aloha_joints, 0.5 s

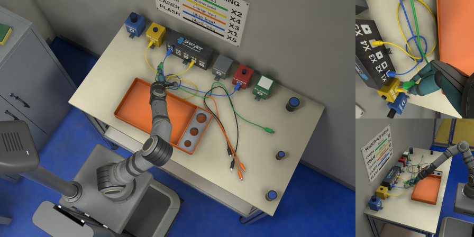R joints 51 46 62 114 58 -4 74, 591 107 90, 83 56 -1, -1 0 -100, 4, tips 7 26 105, 13 47 106, 5 38 53. Torso joints 532. Base. Camera -24 -399 1619, 28 20 -94, 50 -87 -3
[0.884, 0.803, 1.090, 1.993, 1.004, -0.078, 1.294, 0.04, 0.007, 0.026, 0.105, 0.013, 0.047, 0.106, 0.005, 0.038, 0.053, 0.532, 0.000, 0.000, 0.000]

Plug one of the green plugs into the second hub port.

[1.026, 0.849, 1.247, 2.126, 0.941, -0.186, 1.304, 0.00, 0.014, 0.046, 0.099, 0.016, 0.030, 0.100, 0.005, 0.038, 0.053, 0.532, 0.000, 0.000, 0.000]
